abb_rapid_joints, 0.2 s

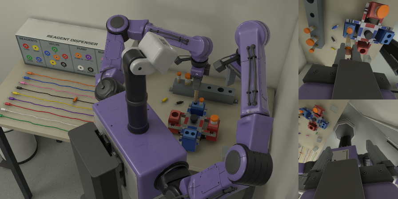R joints 165 30 66 87 32 -148 115, 333 -131 560, 0 0 -100, 0 -100 0, 94. L joints 123 58 65 115 -41 -104 39, 451 230 226, 0 0 -100, -72 -69 0, 19. Torso joints 749. Base. Camera -307 -727 1414, 33 60 -72, 87 -50 -2
T_ROB_R: MoveAbsJ [164.6,30.3,66.1,86.7,31.6,-147.8,115.3], vmax, fine, tool0;
T_ROB_R: g_MoveTo 94.0;
T_ROB_L: MoveAbsJ [122.6,57.9,65.0,114.8,-40.7,-104.4,38.9], vmax, fine, tool0;
T_ROB_L: g_MoveTo 19.1;
Set_torso [749.0];
Set_base [0.0,0.0,0.0];

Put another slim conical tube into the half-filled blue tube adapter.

T_ROB_L: MoveAbsJ [119.7,58.3,63.9,115.7,-45.5,-100.4,37.7], vmax, fine, tool0;
T_ROB_L: g_MoveTo 11.3;
Set_base [-0.1,0.0,0.0];
